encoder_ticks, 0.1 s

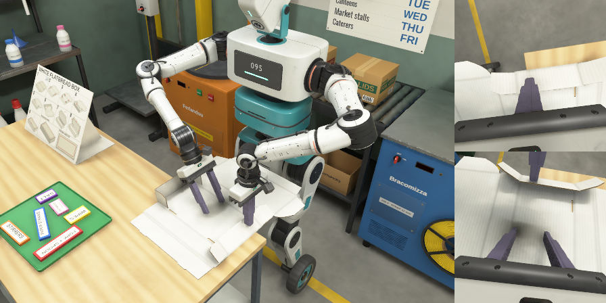R joints 81 23 -108 95 -89 40 -20, 433 52 839, 2 51 -86, 100 -3 0, 65. L joints 97 42 -118 107 88 -67 -28, 427 205 858, 0 2 -100, 100 -2 0, 0. Torso joints 392. Base. Camera 1120 745 1784, -60 -54 -59, -66 75 -2
2974,2311,819,3124,1034,2502,1817,65,3153,2525,702,3260,3052,1282,1735,0,392,0,0,2048

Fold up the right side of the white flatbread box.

2961,2302,813,3105,1043,2509,1801,66,3126,2508,699,3238,3044,1309,1734,0,389,0,0,2048
